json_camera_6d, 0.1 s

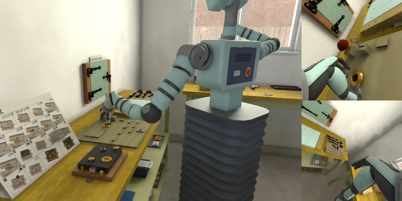R 495 -362 1588, -2 97 26, -60 -22 77, 81, tips 13 -10 103, 18 89 104, 3 90 105. L -261 137 1229, -3 96 27, 65 23 -73, 31, tips 12 -9 91, 13 -69 91, 6 -36 62. Base. Camera 478, 2 -96 -27
{"right": {"position": [0.495, -0.362, 1.588], "rotation": [-0.797, 0.141, -0.587, -0.603, -0.221, 0.766], "gripper": 0.081, "thumb": [0.013, -0.010, 0.103], "index": [0.018, 0.089, 0.104], "middle": [0.003, 0.090, 0.105]}, "left": {"position": [-0.261, 0.137, 1.229], "rotation": [0.763, -0.152, 0.629, 0.646, 0.232, -0.728], "gripper": 0.031, "thumb": [0.012, -0.009, 0.091], "index": [0.013, -0.069, 0.091], "middle": [0.006, -0.036, 0.062]}, "base": [0.000, 0.000, 0.000]}

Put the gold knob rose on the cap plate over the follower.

{"right": {"position": [0.495, -0.362, 1.588], "rotation": [-0.797, 0.141, -0.587, -0.603, -0.221, 0.766], "gripper": 0.081, "thumb": [0.013, -0.010, 0.103], "index": [0.018, 0.089, 0.104], "middle": [0.003, 0.090, 0.105]}, "left": {"position": [-0.262, 0.136, 1.229], "rotation": [0.801, -0.138, 0.583, 0.598, 0.240, -0.765], "gripper": 0.031, "thumb": [0.012, -0.009, 0.091], "index": [0.012, -0.069, 0.092], "middle": [0.006, -0.036, 0.062]}, "base": [0.000, 0.000, 0.000]}
